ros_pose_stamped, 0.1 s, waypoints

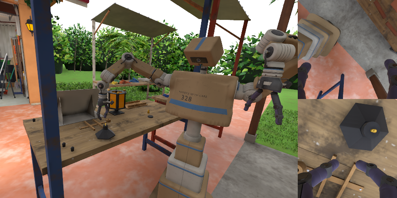R 309 -593 111, 0 0 -100, 99 11 0, 29, tips 0 -23 146, 0 23 147. L 315 283 359, 0 0 -100, 82 57 0, 126, tips 0 75 146, 0 -74 147. Base. Camera 1013 133 515, -86 -45 -24, -48 87 9
right_pose: {position: {x: 0.3089, y: -0.5932, z: 0.1109}, orientation: {x: -0.668, y: -0.744, z: 0.002, w: 0.001}}
right_gripper: {position: 0.0289}
right_thumb: {thumb_x: 0.0000, thumb_y: -0.0230, thumb_z: 0.1457}
right_index: {index_x: 0.0000, index_y: 0.0226, index_z: 0.1469}
left_pose: {position: {x: 0.3152, y: 0.2834, z: 0.3592}, orientation: {x: 0.462, y: 0.887, z: 0.001, w: 0.001}}
left_gripper: {position: 0.1261}
left_thumb: {thumb_x: 0.0000, thumb_y: 0.0750, thumb_z: 0.1462}
left_index: {index_x: 0.0000, index_y: -0.0740, index_z: 0.1466}
base: {forward: 0.0000, left: 0.0000, turn_left: 0.000}

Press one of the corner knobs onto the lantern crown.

right_pose: {position: {x: 0.3084, y: -0.5922, z: 0.1112}, orientation: {x: -0.673, y: -0.740, z: 0.000, w: -0.001}}
right_gripper: {position: 0.0286}
right_thumb: {thumb_x: 0.0000, thumb_y: -0.0221, thumb_z: 0.1456}
right_index: {index_x: 0.0000, index_y: 0.0225, index_z: 0.1469}
left_pose: {position: {x: 0.3154, y: 0.2835, z: 0.3592}, orientation: {x: 0.464, y: 0.886, z: 0.001, w: -0.003}}
left_thumb: {thumb_x: 0.0000, thumb_y: 0.0760, thumb_z: 0.1457}
base: {forward: 0.0221, left: -0.0027, turn_left: -0.001}
